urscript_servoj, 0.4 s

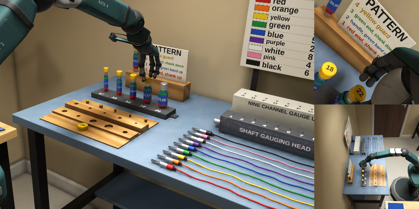R joints 3 40 72 29 -2, 766 -24 123, 2 -2 -100, 100 -3 2, 38, tips 15 20 124, 24 73 125, 6 74 125. Torso joints 567. Base. Camera -227 -685 505, 79 49 -38, 55 -84 5
servoj([0.0535, 0.7004, 1.2646, 0.5111, -0.0331])
rq_move(154)
set_thumb([0.015, 0.020, 0.124])
set_index([0.024, 0.073, 0.125])
set_middle([0.006, 0.074, 0.125])
set_torso([0.567])
set_base([0.000, 0.000, 0.0000])

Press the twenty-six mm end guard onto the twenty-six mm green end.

servoj([0.0410, 0.5106, 1.5376, 0.4288, -0.0299])
set_thumb([0.016, 0.020, 0.124])
set_middle([0.007, 0.073, 0.125])
set_base([0.000, 0.000, 0.0001])
